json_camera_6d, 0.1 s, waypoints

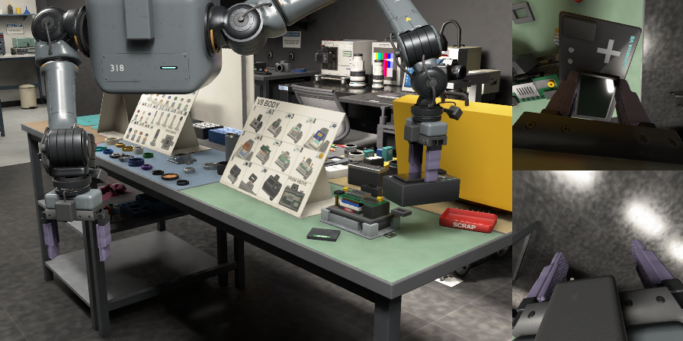R -344 159 1131, 2 97 25, -99 -2 15, 94. L 381 6 1328, 2 97 26, 30 24 -92, 53. Base. Camera 1393, -2 -97 -26
{"right": {"position": [-0.344, 0.159, 1.131], "rotation": [-0.147, 0.254, -0.956, -0.989, -0.022, 0.146], "gripper": 0.094}, "left": {"position": [0.381, 0.006, 1.328], "rotation": [0.954, -0.093, 0.285, 0.299, 0.244, -0.923], "gripper": 0.053}, "base": [0.000, 0.000, 0.000]}

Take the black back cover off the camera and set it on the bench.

{"right": {"position": [-0.344, 0.159, 1.132], "rotation": [-0.147, 0.255, -0.956, -0.989, -0.022, 0.147], "gripper": 0.094}, "left": {"position": [0.397, 0.023, 1.320], "rotation": [0.900, -0.127, 0.417, 0.436, 0.226, -0.871], "gripper": 0.043}, "base": [0.000, 0.000, 0.000]}
